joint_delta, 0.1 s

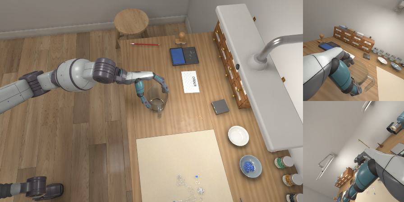R joints 67 52 -8 120 -107 43 -92, 757 -216 329, 26 96 -8, 96 -26 -4, 119, tips 21 -14 152, 30 130 154, 6 130 155. L joints 60 47 -7 107 44 -62 74, 848 374 87, 45 -61 -65, -80 -60 1, 84, tips 21 -7 154, 30 -112 155, 6 -112 155. Torso joints 279. Camera 774 -3 871, 6 42 -91, 99 -13 0

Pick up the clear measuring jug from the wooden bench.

L507502500502503492502485t502472498i499519500m500512499
